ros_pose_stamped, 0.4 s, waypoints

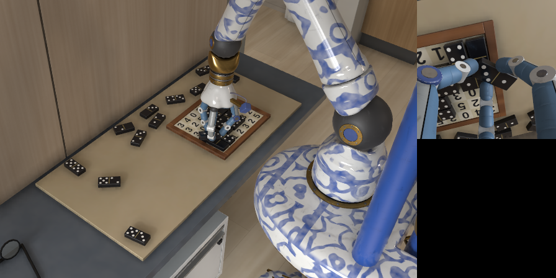R 425 -38 64, -5 15 -99, 65 76 8, 27, tips 0 -20 146, 19 11 147, -19 11 146. Base. Camera -147 835 995, 41 -61 -68, -80 -60 5
pose: {position: {x: 0.4247, y: -0.0382, z: 0.0643}, orientation: {x: -0.343, y: -0.936, z: -0.060, w: 0.050}}
gripper: {position: 0.0266}
thumb: {thumb_x: 0.0000, thumb_y: -0.0199, thumb_z: 0.1460}
index: {index_x: 0.0189, index_y: 0.0106, index_z: 0.1465}
middle: {middle_x: -0.0195, middle_y: 0.0109, middle_z: 0.1463}
base: {forward: 0.0000, left: 0.0000, turn_left: 0.000}

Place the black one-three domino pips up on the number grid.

pose: {position: {x: 0.4267, y: -0.1497, z: 0.0617}, orientation: {x: -0.622, y: -0.776, z: -0.100, w: 0.036}}
gripper: {position: 0.0116}
thumb: {thumb_x: 0.0000, thumb_y: -0.0168, thumb_z: 0.1451}
index: {index_x: 0.0136, index_y: 0.0080, index_z: 0.1446}
middle: {middle_x: -0.0142, middle_y: 0.0082, middle_z: 0.1444}
